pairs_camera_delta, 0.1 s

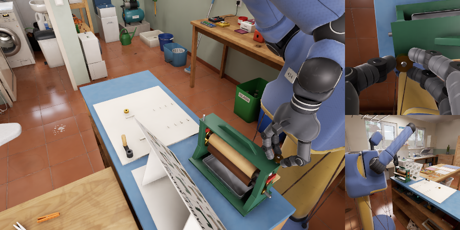R 309 119 625, 0 78 63, -44 -57 70, 15, tips 0 -20 176, 15 18 177, -15 17 177. Base. Camera 1595, 0 -78 -62

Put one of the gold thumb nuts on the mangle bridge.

position x=+0 y=+0 z=-1 rotation rx=-0.1 ry=+19.3 rz=+16.0 grip=-15 thumb thumb_x=+0 thumb_y=+17 thumb_z=-6 index index_x=+0 index_y=-14 index_z=-6 middle middle_x=+0 middle_y=-16 middle_z=-7 | base forward=+0 left=+0 turn_left=+0.0
